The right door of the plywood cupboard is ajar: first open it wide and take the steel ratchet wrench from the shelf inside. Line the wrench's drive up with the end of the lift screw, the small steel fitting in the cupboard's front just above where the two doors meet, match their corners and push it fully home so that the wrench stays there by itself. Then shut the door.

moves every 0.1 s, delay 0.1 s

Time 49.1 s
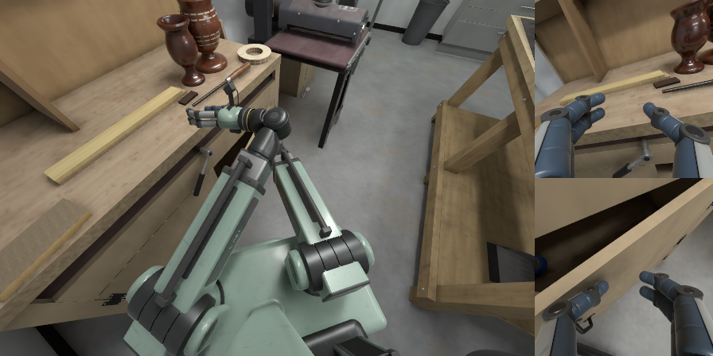C557 R480679405466578552583500555042t500470645i512529647m488529646e508627349 L447586363410517540544535583052t500535645i512467646m488466646e490584318

R474500509502494501500
R476500509501495501500
R479500509500495500500
R481500508500496500500
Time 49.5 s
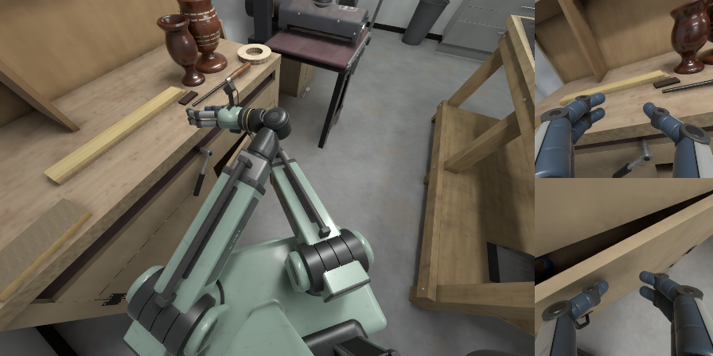C557 R471679408461577551580500561042t500470645i512529647m488529646e502628353 L447586363410517540544535583052t500535645i512467646m488466646e490584318

R482499508500496500500
R483499507501496501500
R486500507501497502500
R488500506502497502500
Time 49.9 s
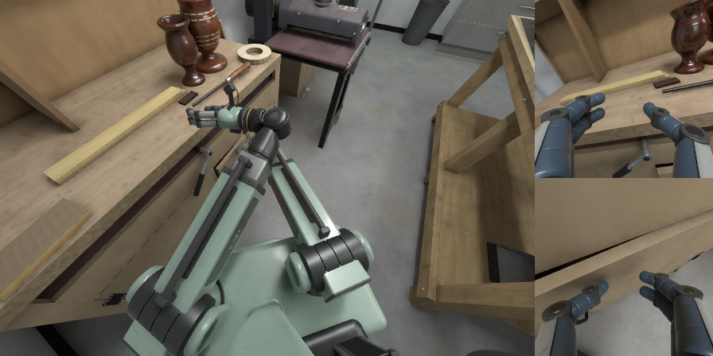C557 R466679410459576550577500564042t500470645i512529647m488529646e499628357 L447586363410517540544535583052t500535645i512467646m488466646e490584318

R489500505503497502500
R490500505503498503500
hold
hold
